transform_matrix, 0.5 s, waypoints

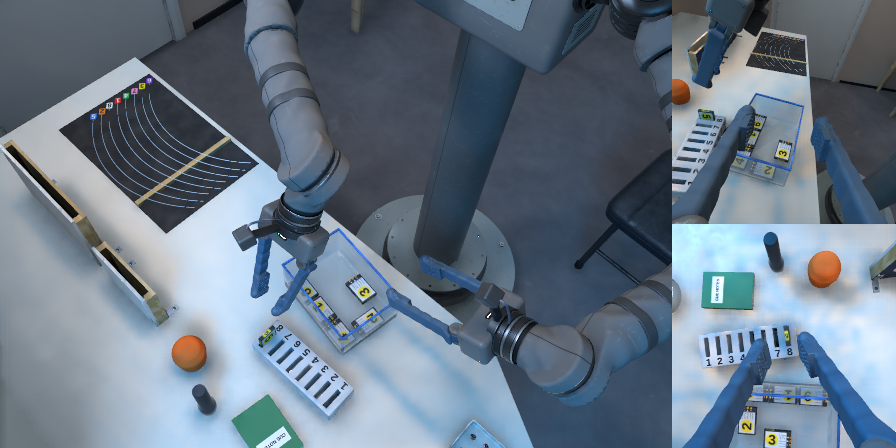R 701 73 167, 43 1 -90, 3 -100 0, 30. L 554 236 226, 0 -93 -36, -100 0 0, 62. Camera 944 436 1043, -40 -37 -84, -69 73 1
right matrix: 0.902 0.029 0.431 0.701 0.026 -1.000 0.014 0.073 0.431 -0.002 -0.902 0.167; gripper: 0.030
left matrix: -0.001 -1.000 0.001 0.554 -0.360 -0.001 -0.933 0.236 0.933 -0.001 -0.360 0.226; gripper: 0.062

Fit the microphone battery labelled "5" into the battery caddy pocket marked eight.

done
